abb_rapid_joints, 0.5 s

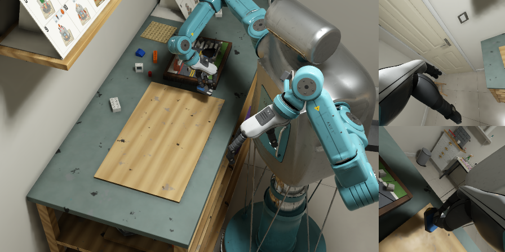R joints 73 94 -93 125 -72 88 53, 195 -390 98, 1 1 -100, -89 45 0, 4, tips 15 33 124, 15 60 126, 7 43 72. L joints 130 59 -62 105 95 -115 46, 388 310 532, 0 0 -100, -100 0 0, 96, tips 15 12 123, 21 -106 124, 4 -106 125. Torso joints 329. Base. Camera 865 1055 1509, -27 -64 -72, -93 37 2
T_ROB_R: MoveAbsJ [73.4,94.0,-93.0,124.8,-72.2,88.3,53.2], vmax, fine, tool0;
T_ROB_R: g_MoveTo 3.8;
T_ROB_R: Set_thumb [15.3,32.8,124.1];
T_ROB_R: Set_index [15.5,60.2,125.6];
T_ROB_R: Set_middle [6.7,43.1,72.1];
T_ROB_L: MoveAbsJ [129.7,59.3,-62.0,104.7,95.0,-114.7,46.0], vmax, fine, tool0;
T_ROB_L: g_MoveTo 96.0;
T_ROB_L: Set_thumb [15.2,12.0,123.1];
T_ROB_L: Set_index [21.2,-105.7,124.2];
T_ROB_L: Set_middle [4.1,-106.2,125.3];
Set_torso [328.5];
Set_base [0.0,0.0,0.0];

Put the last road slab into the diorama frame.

T_ROB_R: MoveAbsJ [74.7,104.2,-98.1,128.2,-93.8,99.5,16.3], vmax, fine, tool0;
T_ROB_R: g_MoveTo 1.8;
T_ROB_R: Set_thumb [15.3,34.6,123.7];
T_ROB_R: Set_index [15.9,58.4,125.3];
T_ROB_R: Set_middle [6.6,43.0,72.4];
T_ROB_L: MoveAbsJ [129.8,59.3,-62.0,104.7,95.0,-114.7,46.0], vmax, fine, tool0;
